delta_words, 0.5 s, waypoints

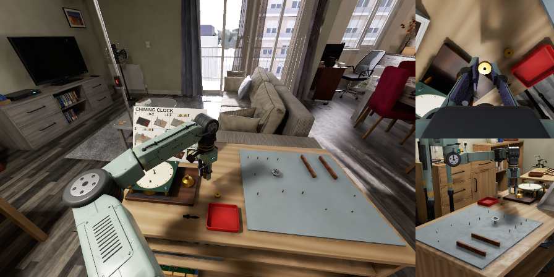R -7 507 477, -1 100 0, 60 0 -80, 24. Base. Camera 600, 0 56 83, 100 0 0

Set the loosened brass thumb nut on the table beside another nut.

R right 5 down 66 near 2 cw 15 close 10 B500500500
